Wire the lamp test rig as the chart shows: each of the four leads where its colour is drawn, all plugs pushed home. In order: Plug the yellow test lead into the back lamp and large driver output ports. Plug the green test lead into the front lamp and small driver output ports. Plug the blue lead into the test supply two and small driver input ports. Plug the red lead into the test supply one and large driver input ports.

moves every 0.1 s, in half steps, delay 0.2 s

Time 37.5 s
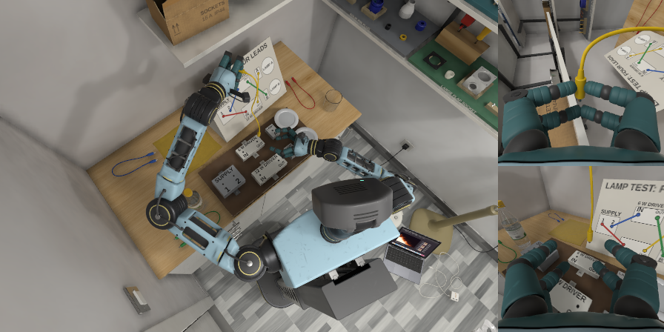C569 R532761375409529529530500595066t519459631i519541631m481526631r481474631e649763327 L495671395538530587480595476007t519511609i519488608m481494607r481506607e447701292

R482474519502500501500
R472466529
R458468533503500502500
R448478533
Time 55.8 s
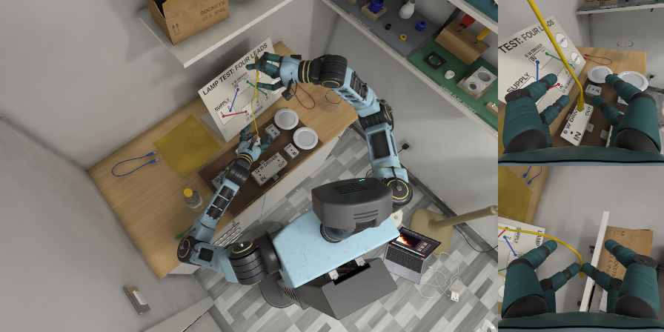C569 R510672391410534529465406502066t519459631i519541631m481508626r481492627e611710374 L512754379533535588590516460067t519542631i519459631m481474631r481526631e457758268

L503504505
L504506511
hold
hold
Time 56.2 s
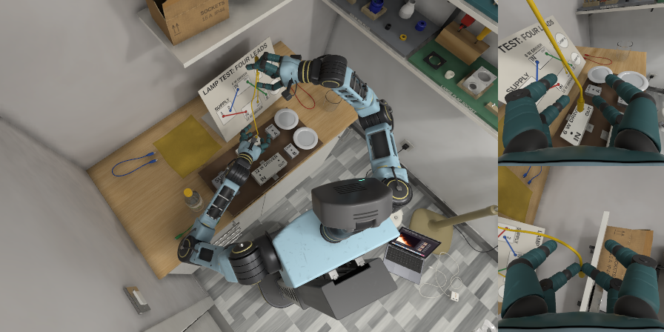C569 R510672391410534529465406502066t519459631i519541631m481508626r481492627e611710374 L512754380533535588590516460067t519542631i519459631m481474631r481526631e458758268

L501500498
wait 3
Lm500507500r500493500
Lm500513498r500487498
Lm500516495r500484495
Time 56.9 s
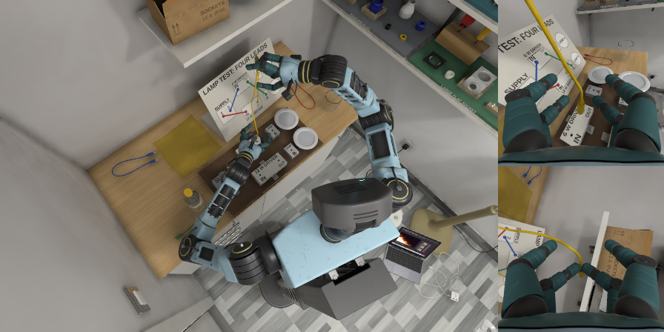C569 R510672391410534529465406502066t519459631i519541631m481508626r481492627e611710374 L513755381533535588590516460067t519542631i519459631m481474631r481526631e458759269

Lm500516495r500484495
Lm500515494r500485494
Lm500515493r500485493
Lm500514492r500486492
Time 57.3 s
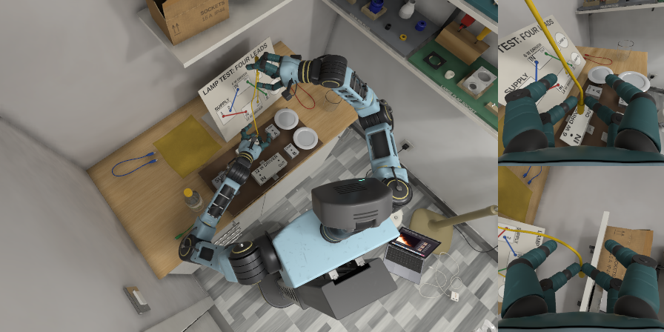C569 R510672391410534529465406502066t519459631i519541631m481508626r481492627e611710374 L513755381533535588590516460067t519542631i519459631m481489628r481511628e458759269

Lm500514492r500486492
Lm500514492r500486492
hold
hold
